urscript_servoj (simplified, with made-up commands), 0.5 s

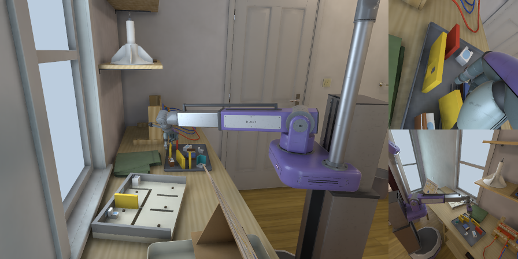R joints 16 85 199 -36 -83 89, 693 -299 927, 0 1 -100, -20 -98 -1, 50, tips 14 1 122, 15 94 121, 7 36 87, -8 32 78, -18 33 70. Torso joints 692. Base. Camera 424 1068 1471, 8 -95 -30, -100 -9 1
servoj([0.2840, 1.4789, 0.199, -0.6345, -1.4488, 1.5591])
rq_move(118)
set_thumb([0.014, 0.001, 0.122])
set_index([0.015, 0.094, 0.121])
set_middle([0.007, 0.036, 0.087])
set_ring([-0.008, 0.032, 0.078])
set_little([-0.018, 0.033, 0.070])
set_torso([0.692])
set_base([0.000, 0.000, 0.0000])

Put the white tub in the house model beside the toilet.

servoj([0.4556, 1.4684, 0.212, -0.6465, -1.3832, 1.4921])
rq_move(119)
set_thumb([0.015, 0.001, 0.122])
set_index([0.015, 0.094, 0.122])
set_middle([0.006, 0.036, 0.086])
set_ring([-0.008, 0.032, 0.077])
set_little([-0.018, 0.033, 0.071])
set_base([0.000, 0.000, -0.0001])
